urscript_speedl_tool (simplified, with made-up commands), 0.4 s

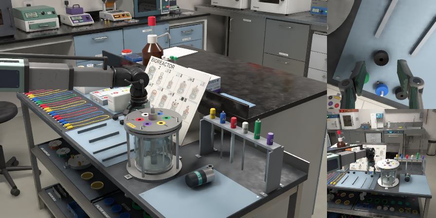R -104 664 1378, 0 100 0, -92 0 40, 48. Base. Camera 1501, -1 38 93, 100 2 0

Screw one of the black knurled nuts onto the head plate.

speedl(in_tool([0.000, 0.000, 0.062, 0.01, 0.00, 0.00]), a=5)
rq_move(129)
set_base([0.000, 0.000, 0.000])
